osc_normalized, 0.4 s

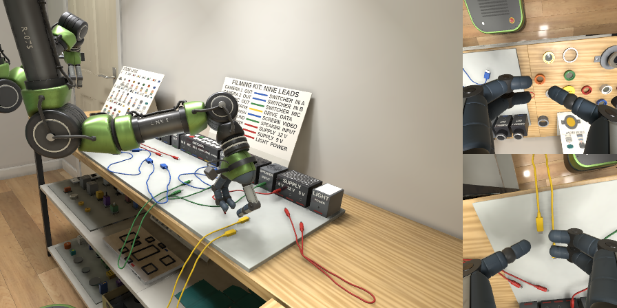R 402 -502 69, 0 0 -100, 5 100 0, 23, tips 0 -20 130, 12 19 131, -12 19 130. L 371 369 230, 0 0 -100, 18 98 0, 20, tips 0 19 130, 12 -18 131, -12 -18 131. Base. Camera -92 -966 447, 67 66 -33, 72 -69 7

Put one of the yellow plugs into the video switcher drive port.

[-0.009, 0.000, -0.031, 0.001, 0.000, -0.005, 0.64, 0.000, 0.000, 0.000, 0.000, 0.000, 0.000, 0.000, 0.000, 0.000, 0.000, 0.000, 0.000, 0.000, 0.000, 0.000, 0.67, 0.000, 0.000, 0.000, 0.000, 0.000, 0.000, 0.000, 0.000, 0.000, 0.000, 0.000, 0.000]
